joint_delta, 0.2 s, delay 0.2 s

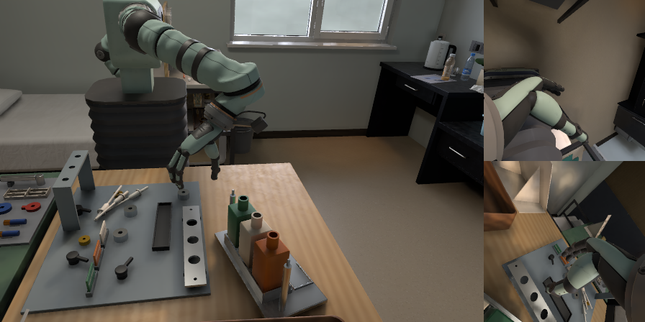R joints 18 97 -44 49 -136 116 -97, 153 -789 1109, 0 -1 -100, -95 -31 0, 59, tips 12 3 104, 18 75 106, 4 75 105. L joints -48 28 -20 104 96 -8 73, 142 243 811, 82 -57 -9, -7 -26 96, 81, tips 13 10 103, 18 -89 104, 3 -90 105. Torso joints 394. Base. Camera 130 -1380 1469, 16 87 -47, 99 -16 4

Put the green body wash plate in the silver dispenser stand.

R486508505511514493508501t500499500i500500500m500500500 L494490510499516486482500 B496502500
